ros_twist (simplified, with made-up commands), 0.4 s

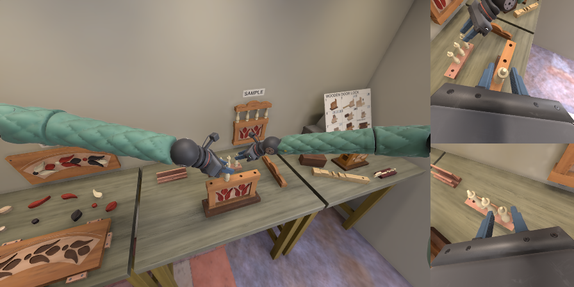R 802 -233 107, 49 58 -65, 77 -64 0, 37. L 581 -119 247, 26 -72 -64, -94 -34 0, 35. Camera 151 -14 685, 80 -10 -59, -13 -99 0

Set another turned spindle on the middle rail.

right_twist: {linear: {x: 0.021, y: 0.026, z: -0.036}, angular: {x: 0.00, y: 0.00, z: 0.00}}
right_gripper: {position: 0.037}
left_twist: {linear: {x: -0.008, y: 0.057, z: 0.040}, angular: {x: 0.00, y: 0.00, z: 0.00}}
left_gripper: {position: 0.035}
